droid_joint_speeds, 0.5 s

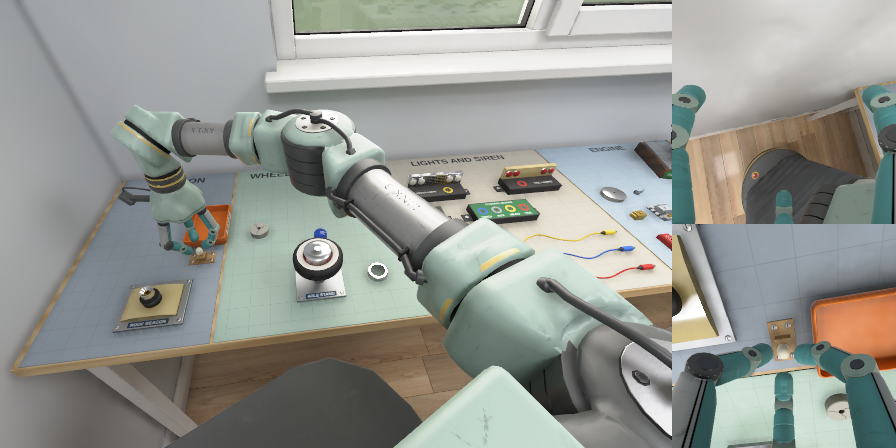R joints 90 6 -95 54 -120 104 -100, 619 -41 52, 0 0 -100, 43 -90 0, 23, tips 0 -20 146, 17 10 146, -17 10 146. L joints 153 0 20 133 -6 124 145, 44 385 410, 52 35 -78, 85 -17 49, 142, tips 0 82 147, 71 -41 147, -71 -41 147. Torso joints 248. Base. Head -33 44. Camera 94 -44 526, 61 -39 -69, -54 -84 0

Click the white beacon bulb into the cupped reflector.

[-0.03, 0.00, 0.00, -0.01, -0.01, -0.04, 0.02, 0.91, 0.000, 0.009, 0.000, -0.008, -0.004, 0.001, 0.008, -0.004, 0.001, 0.00, 0.00, 0.00, 0.00, 0.00, 0.00, 0.00, 0.00, 0.000, 0.000, 0.000, 0.000, 0.000, 0.000, 0.000, 0.000, 0.000, 0.000, 0.000, 0.000, 0.000, 0.00, 0.00]
